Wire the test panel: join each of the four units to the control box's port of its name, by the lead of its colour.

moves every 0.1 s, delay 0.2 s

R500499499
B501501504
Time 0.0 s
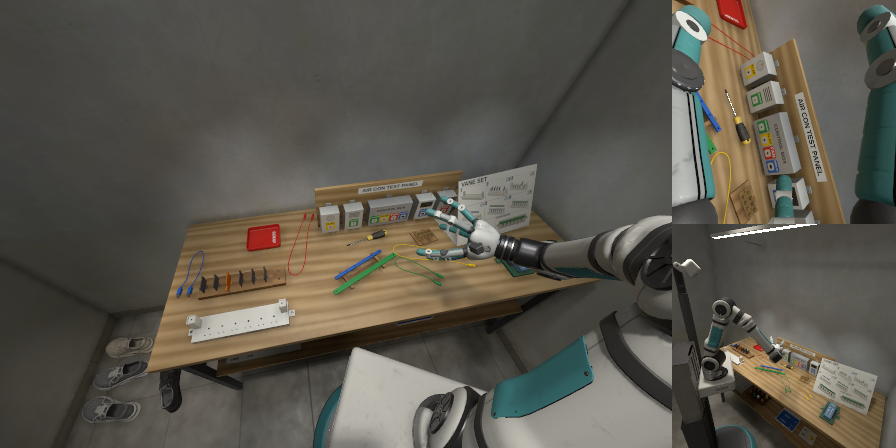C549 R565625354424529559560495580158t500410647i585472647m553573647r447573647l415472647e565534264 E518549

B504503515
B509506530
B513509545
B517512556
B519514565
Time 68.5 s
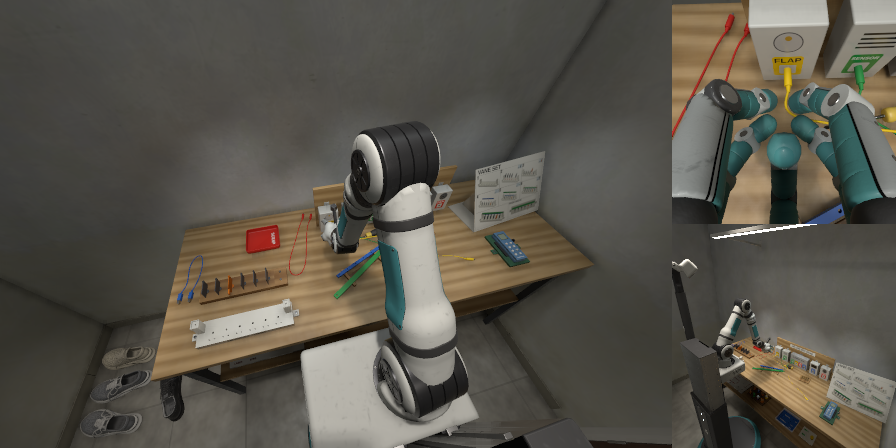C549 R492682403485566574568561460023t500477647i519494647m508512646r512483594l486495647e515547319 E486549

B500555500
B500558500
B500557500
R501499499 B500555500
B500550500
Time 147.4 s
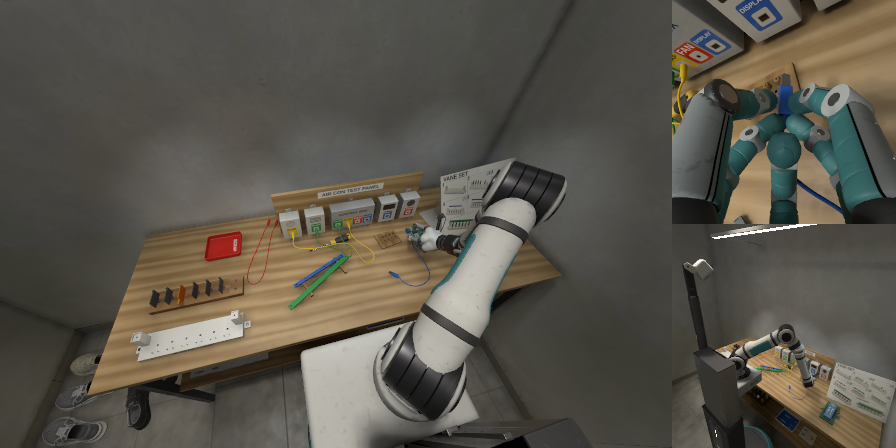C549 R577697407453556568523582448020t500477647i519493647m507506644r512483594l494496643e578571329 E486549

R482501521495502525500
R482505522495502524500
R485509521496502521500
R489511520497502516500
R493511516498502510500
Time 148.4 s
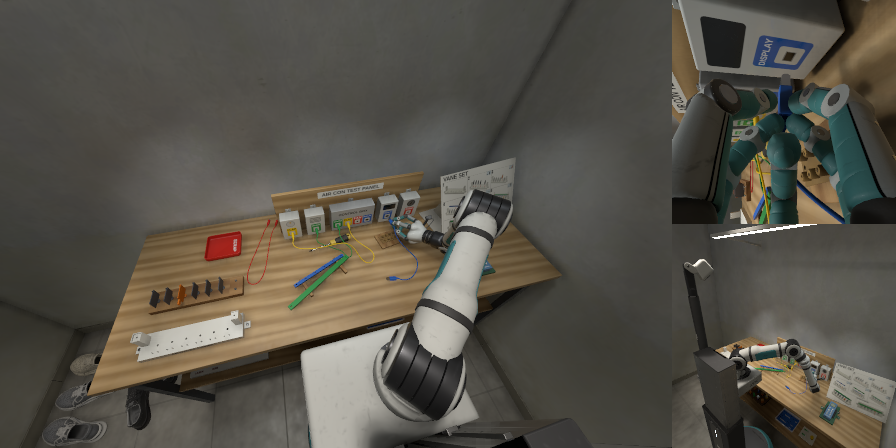C549 R563703426430527566469572438020t500477647i519493647m507506644r512483594l494496643e579598342 E486549

R499501502500501504500
R497503505499501507500
R497505507499501507500
R498503507500502506500
R498501505
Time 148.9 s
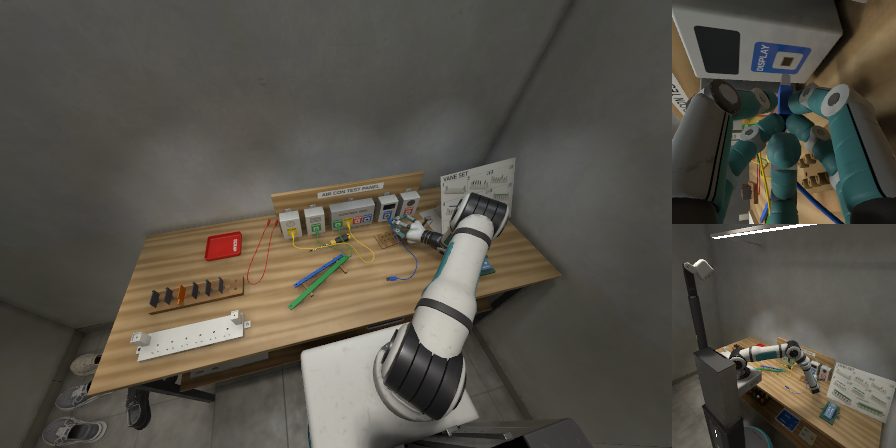C549 R563704428429523566464569437020t500477647i519493647m507506644r512483594l494496643e579601343 E486549

R498499503
R498499503500500500500
R499499503
R499499503
R498499502
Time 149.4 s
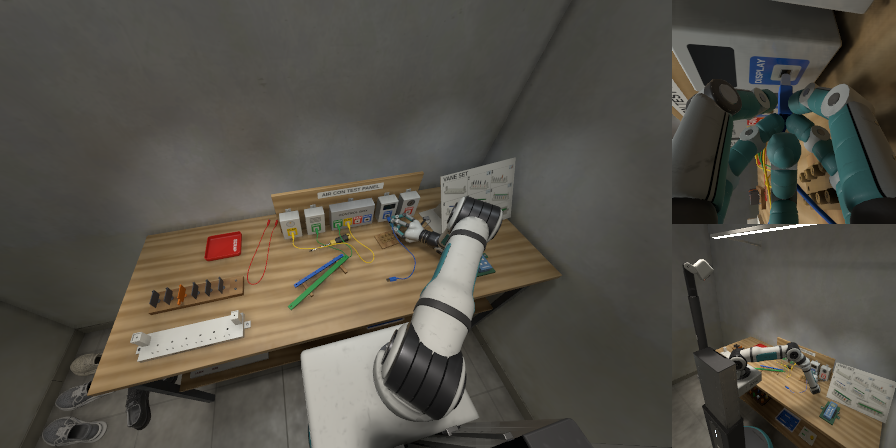C549 R562705431429520567460567438020t500477647i519493647m507506644r512483594l494496643e579605344 E486549

R498499502
R499498503
R498498504
R498499505
hold
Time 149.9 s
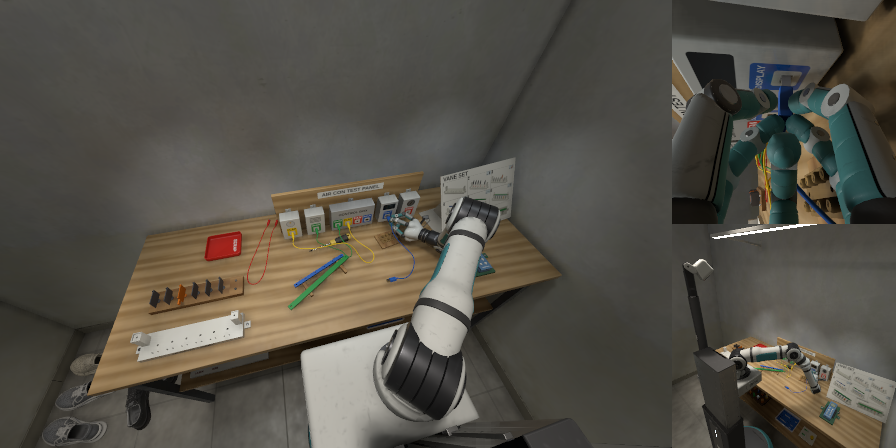C549 R562705433429520567460567438020t500477647i519493647m506508644r512483594l493498643e578606345 E486549

hold
R498499503l511504492
hold
Rl512504492
R499499505m492488491
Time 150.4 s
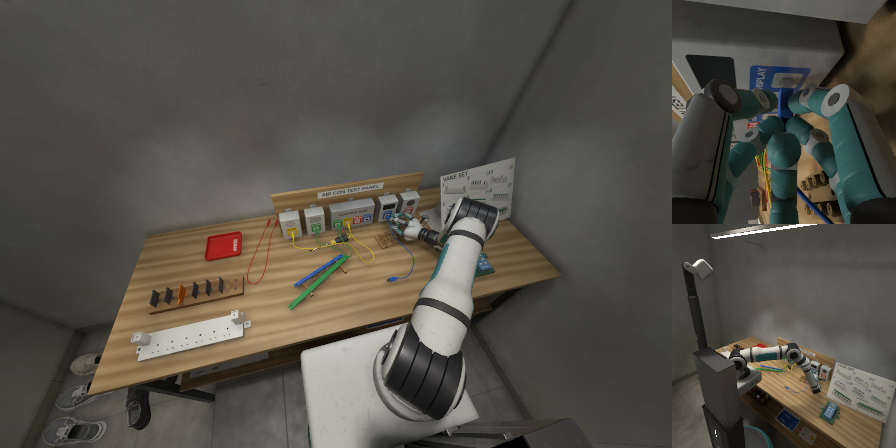C548 R562705434429520567460567438020t500477647i519493647m504509644r512483594l492498643e578606345 E486549

R500498507
R500498509
R500498510
R500498511m495490494
R499498513
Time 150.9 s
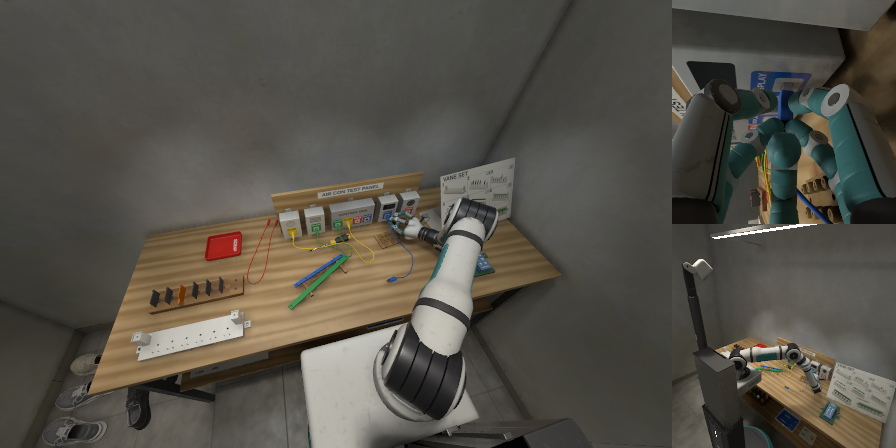C548 R562704435428520567460567437021t500477647i519493647m502512645r512483594l491500643e578607346 E486549

R498498514
R498498515l511500494
R497499516
R496499517m499490496
R496498516
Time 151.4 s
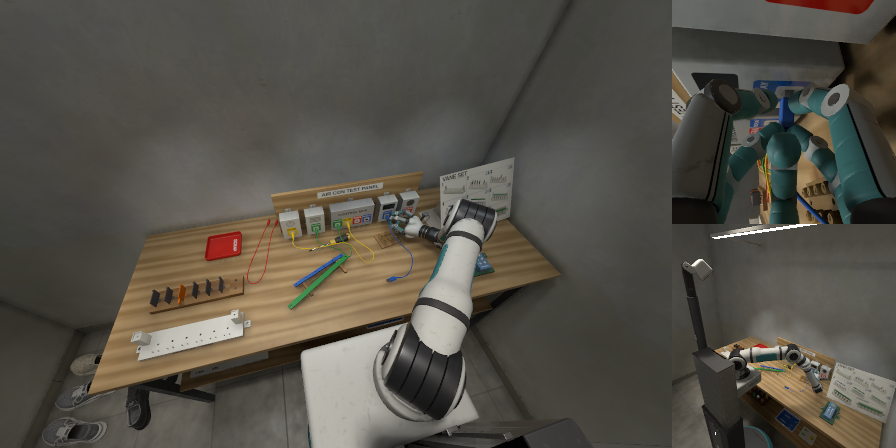C548 R563704438428520566461567437025t500477647i519493647m499518645r512483594l488504644e577608347 E486549

hold
Rl509503494
Rl510502494
hold
R493496512l509502494
R493496514
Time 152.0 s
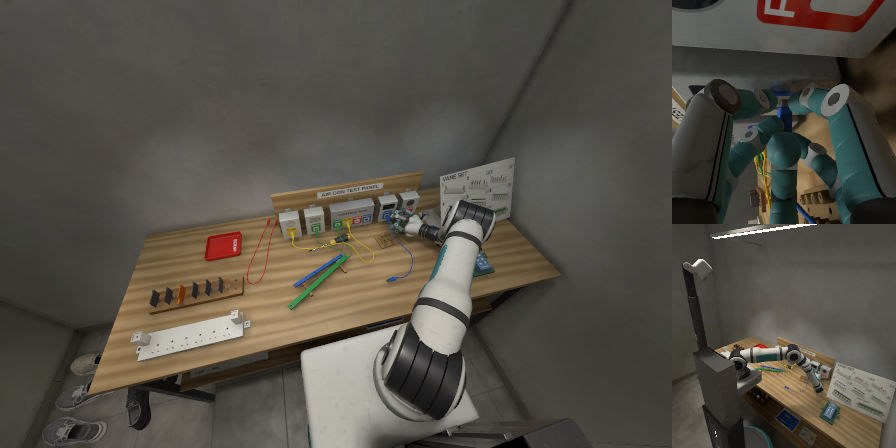C548 R563704439428521566461567437029t500477647i519493647m494523643r512483594l492498643e577609346 E486549

Rl502500499
hold
Rt500500501
Rt500501500
R499500500500500500500
Rt500500499
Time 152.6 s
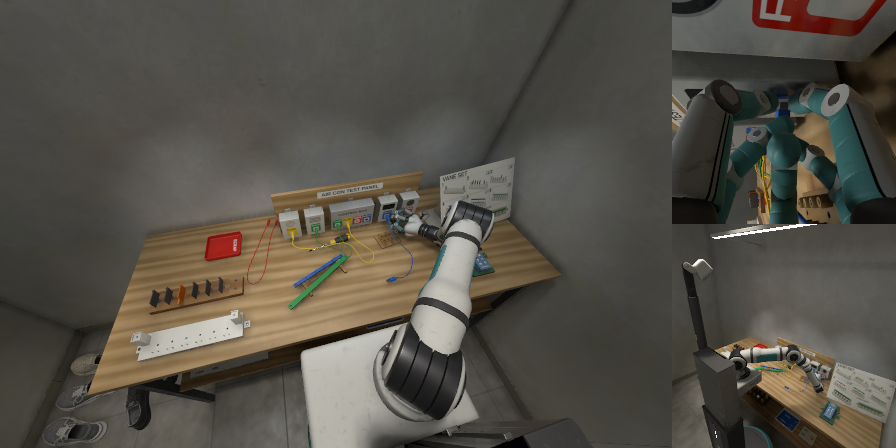C548 R563705440428521566461567437029t500479646i519493647m491523641r512483594l501500638e577610346 E486549

Rt500499500
Rt500498501
hold
R498497502
R498498495502503500500
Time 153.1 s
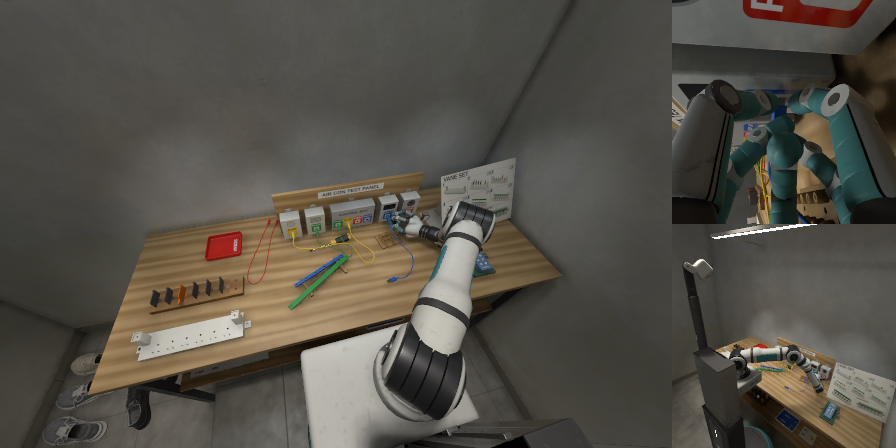C548 R564706438427522565462567436026t500479646i519493647m492518641r512483594l501500637e578610346 E486549

R498499487502504501500
R498499484m503492499
R499499484m500495498
R499499490m499496498
R499499496
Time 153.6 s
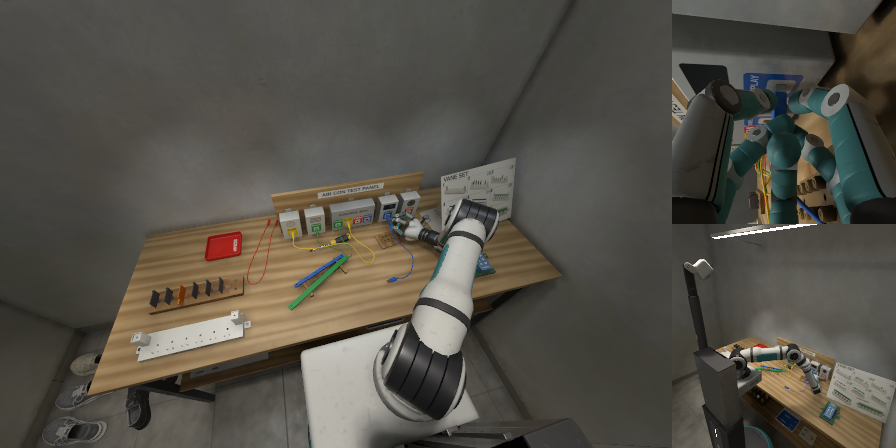C549 R563706433430520568459567438020t500478647i519493647m498510642r512483594l502499637e578607344 E486549

Rm499496498
hold
Rt500498500i502500500m515507505l487498509
Rm516508505l483497508
Rm518505503l484497506
Rm520503502l486497503
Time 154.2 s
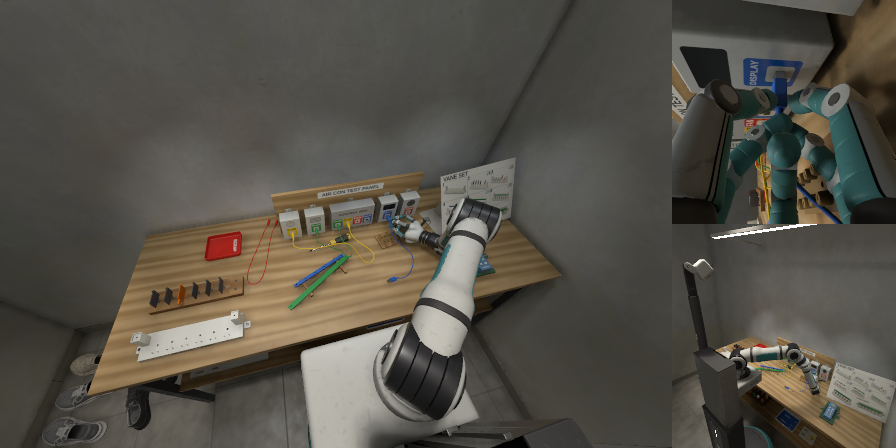C549 R563706431430520568459567438021t500477647i520494647m501511643r512483594l497497641e579606344 E486549

Rm522503501l488497502
Rm522505503l493498502
Rm520510505
Rm514518507
Rm500524506
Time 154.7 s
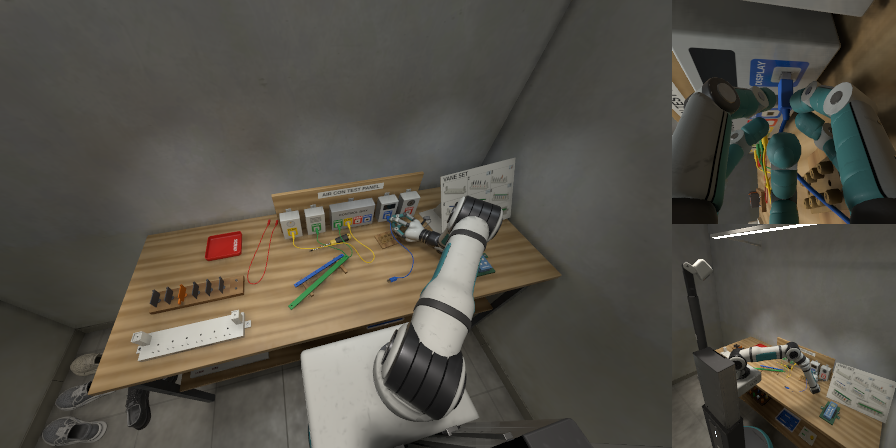C548 R563705432430521568459567438029t500476647i521493647m520508643r512483594l479493646e579605345 E486549

Rm494523505
Rm490519503
Rm487514501
Rm487504498
hold
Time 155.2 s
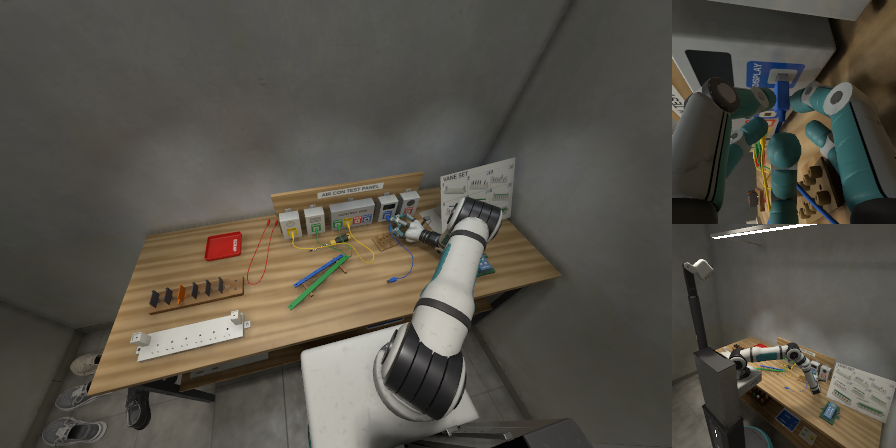C549 R563705432430520568460567438035t500476647i521493647m513528650r512483594l478493647e579605344 E486549

Rm493500498
Rm494502499
Rm494502498
R499498500504501493500
R498497500508501483500
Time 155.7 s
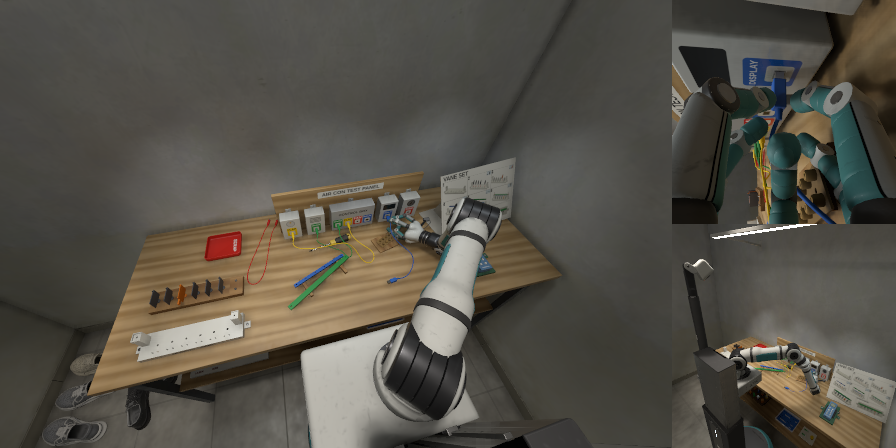C549 R563706431430520568459567438036t500476647i521493647m498532647r512483594l478493647e579606344 E486549

R497497500509501478500
R496497500510501477500
R497497500510502477500
R498497500510502477500
R497497500510501478500
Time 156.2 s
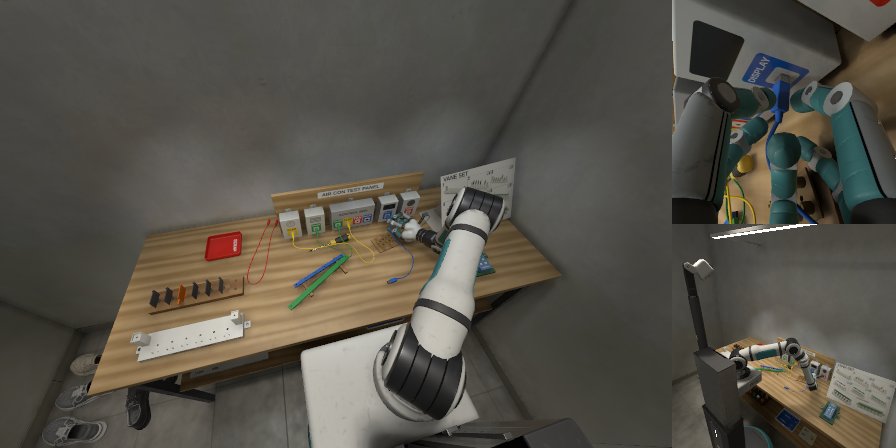C549 R562706432440531573484585450036t500476647i521493647m495532646r512483594l478493647e576598344 E486549

R497498500509501478500
R498498500509501479500
R497498500509501480500
R498498500509502480500
R498498500509502480500
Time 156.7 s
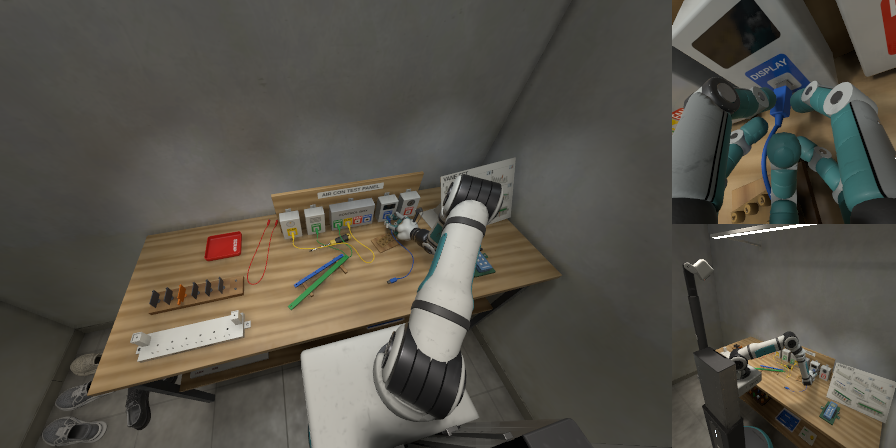C549 R562705433456540581519592465036t500476647i521493647m495532646r512483594l478493647e570588344 E486549

R497498500508501481500
R497498500508501481500
R498498501509501480500
R498498500509501481500
R498498500506501486500
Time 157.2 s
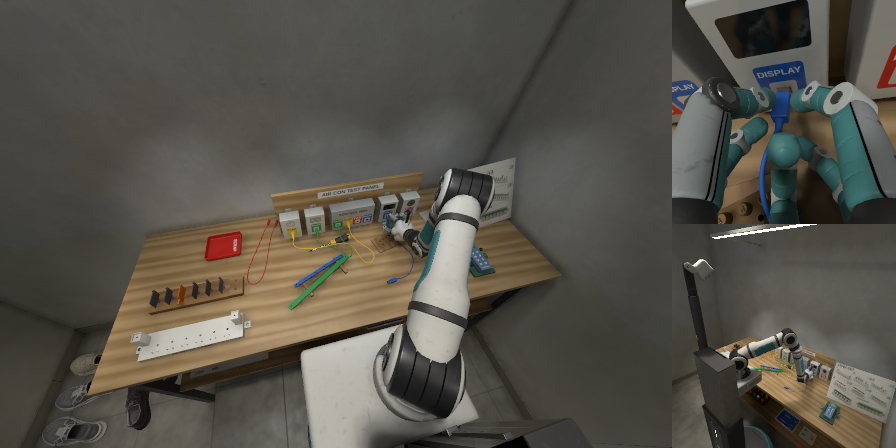C549 R561705434473540588551583478036t500476647i521493647m495532646r512483594l478493647e564585345 E486549

hold
hold
hold
R498500497
R496501496
R496501495
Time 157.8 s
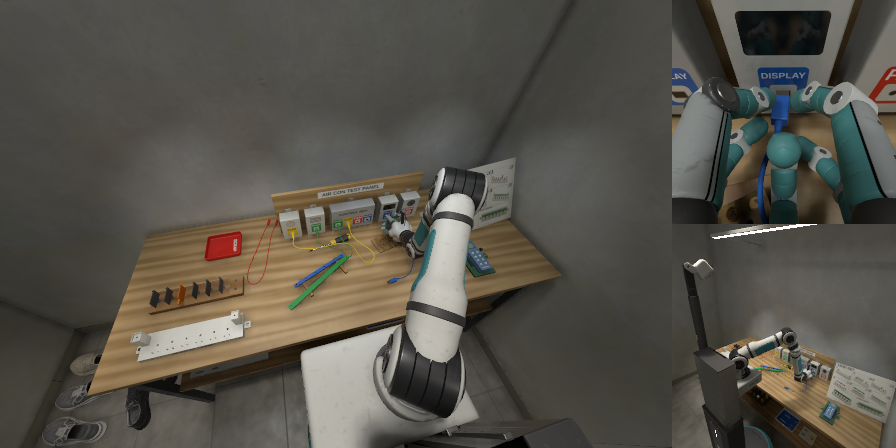C549 R561704434481537591564575483036t500476647i521493647m495532646r512483594l478493647e561584346 E486549

R497501495
hold
hold
hold
hold
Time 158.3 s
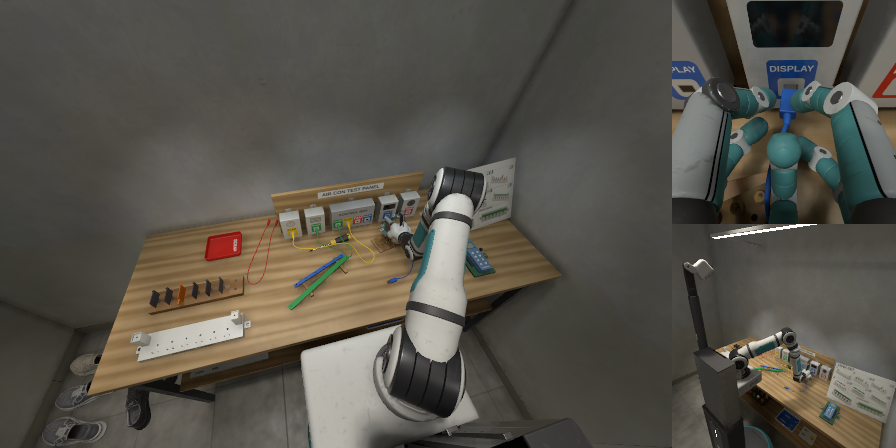C549 R559705432480537591564575483036t500476647i521493647m495532646r512483594l478493647e561585347 E486549

hold
hold
R501499498
hold
hold
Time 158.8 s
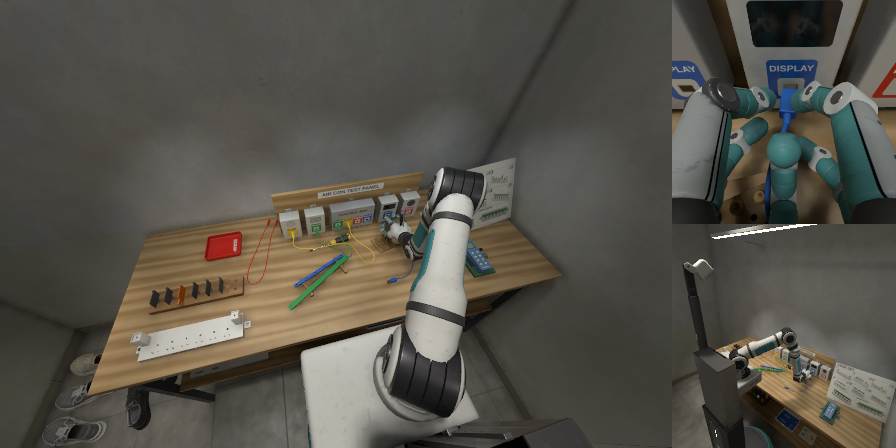C549 R559705432480537591564575483036t500476647i521493647m495532646r512483594l478493647e561585347 E486549

hold
Rm506480501l511503500
Rm507478501
Rm506478499l512504499
Rm501485497l511504497
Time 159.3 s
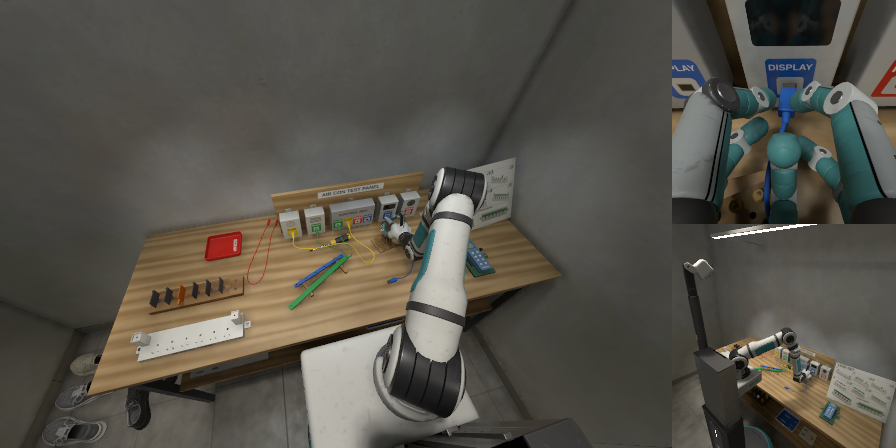C549 R560705432481537591564575483034t500476647i521493647m497529646r512483594l480493647e561585347 E486549

Rl508503497
Rm499488495
Rm499485493l507503496
Rm499483490l509504494
Rm499482489l510504493
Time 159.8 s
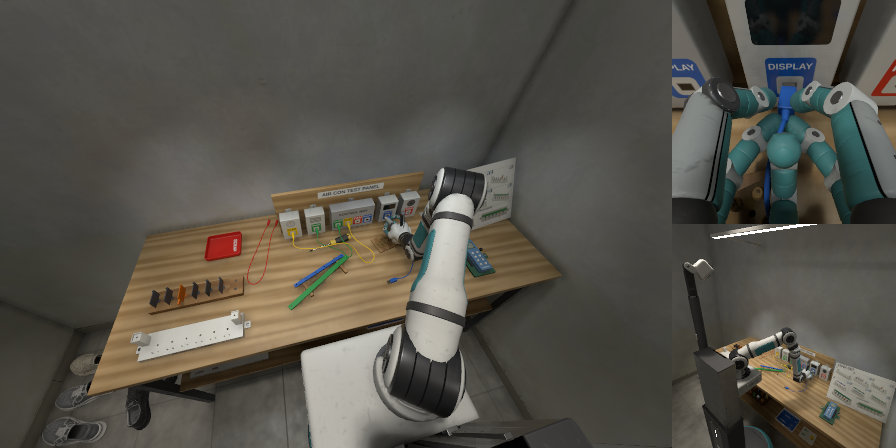C549 R560705432481537591564575483020t500476647i521493647m503507646r512483594l493497646e561585346 E486549

R500497500501500500500m499482488l512505492
Rl513506490
Ri498500500l514507489
hold
R502496503m498498499l501501499
R504496506501499500500i497501499m498497498
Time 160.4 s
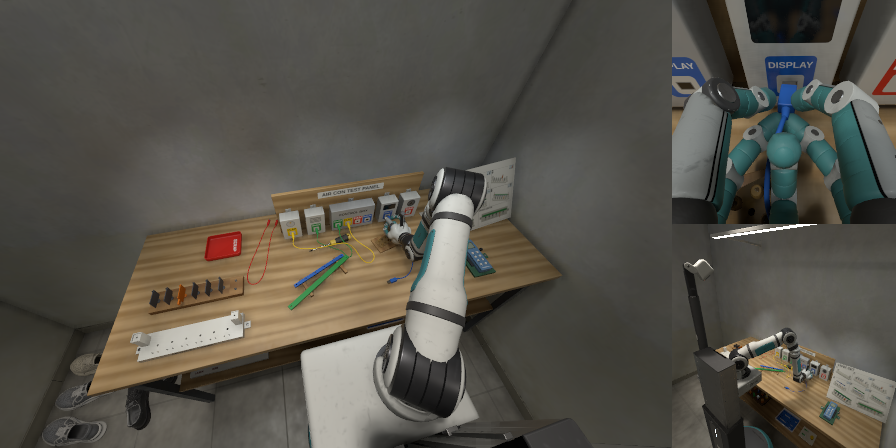C549 R560706432480538591564575483018t500476647i522493647m503505645r512483593l495497645e561585346 E486549

R503496508i497501498m498496498l503501499
R501497510i499500499m501493497l507501497
R499498512i501500500m503492498l512501495
R499497514m505490497l516500492
R499497517m507488496l519500490
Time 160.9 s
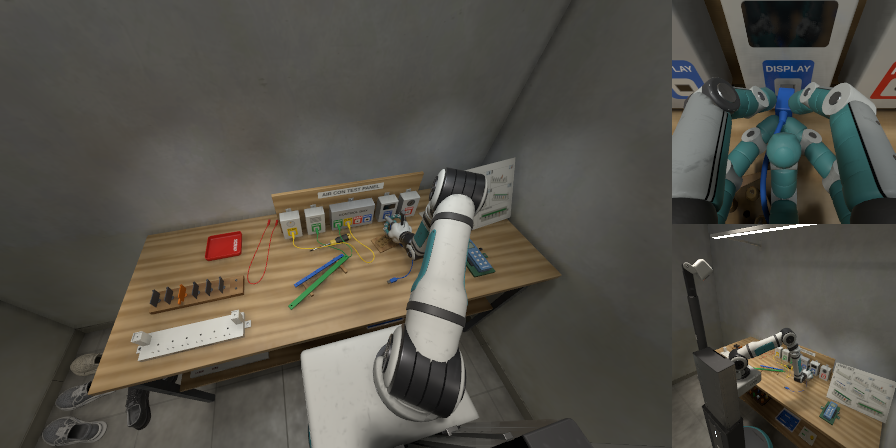C548 R560705434479538590564575483019t500476647i519493646m500506644r512483593l491499646e562585347 E486549

R499496520m509486495l520499489
R498496523m509484495l521499488
R498495525i501500501m508482495l521499488
Rm507481495l521499487
R499494525
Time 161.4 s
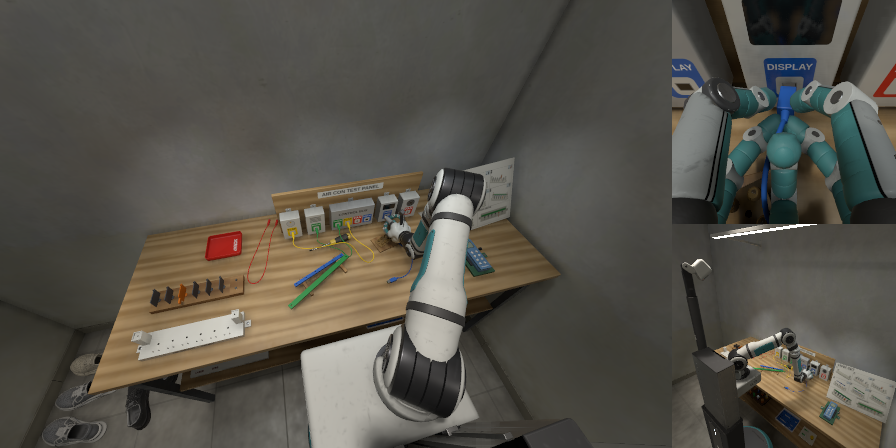C548 R560706435479539590564575482019t500476647i521493646m502506644r512483593l494498645e561586349 E486549

Ri498501499m501498500l504502498
Ri497501498m502498500l505503497
Rl507504496
Ri499500500m510490500l513497496
Ri501500501m510484496l519490492
